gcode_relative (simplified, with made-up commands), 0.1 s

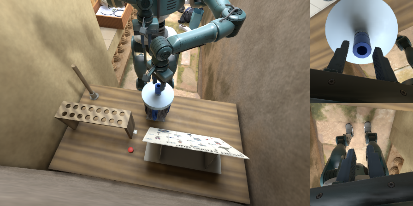R 277 -62 355, -1 0 -100, 14 -99 0, 20. L 490 -5 302, -1 0 -100, -78 -62 1, 43. Base. Camera 885 -40 841, -48 3 -87, 2 100 2

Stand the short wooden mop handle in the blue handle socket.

T2 G91 G1 X0.0 Y-0.5 Z8.0 A0.3 B-0.4 C3.5 S42.6
